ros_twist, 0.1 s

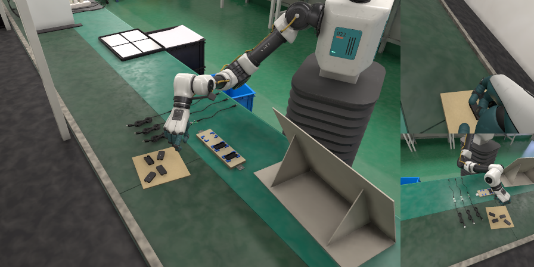R 553 -392 74, 8 8 -99, 97 20 9, 19, tips 17 23 106, 17 71 107, 6 43 74, -10 40 66, -21 39 59. Base. Camera 1271 106 810, -68 -40 -61, -50 86 -1

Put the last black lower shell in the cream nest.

twist: {linear: {x: 0.089, y: -0.177, z: -0.066}, angular: {x: 0.28, y: 0.09, z: -1.06}}
gripper: {position: 0.019}
thumb: {thumb_x: 0.000, thumb_y: 0.000, thumb_z: 0.000}
index: {index_x: 0.000, index_y: 0.000, index_z: 0.000}
middle: {middle_x: 0.000, middle_y: 0.000, middle_z: 0.000}
ring: {ring_x: 0.000, ring_y: 0.000, ring_z: 0.000}
little: {little_x: 0.000, little_y: 0.000, little_z: 0.000}
cmd_vel: {linear: {x: 0.000, y: 0.000}, angular: {z: 0.00}}
